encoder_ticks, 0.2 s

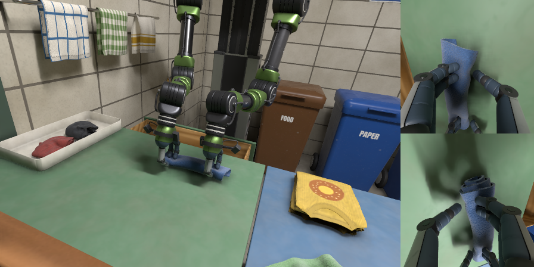R joints -20 18 81 -9 -75 -160, 564 -54 838, -25 0 -97, -97 0 25, 25, tips 0 -19 146, 12 22 146, -12 23 147. L joints -14 14 87 -6 -76 -166, 551 104 837, -25 0 -97, 97 0 -25, 25, tips 0 19 145, 12 -23 147, -12 -23 146. Torso joints 656. Base. Camera 1179 264 1273, -86 -29 -43, -36 93 8
1825,2257,2969,1948,1193,229,25,0,-19,146,12,22,146,-12,23,147,1884,2207,3038,1975,1182,164,25,0,19,145,12,-23,147,-12,-23,146,656,0,0,2048

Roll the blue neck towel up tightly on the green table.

1815,2214,3049,1916,1235,242,24,0,-19,146,12,21,146,-12,22,147,1878,2166,3114,1953,1230,173,23,0,19,145,12,-21,147,-12,-21,146,656,0,0,2048
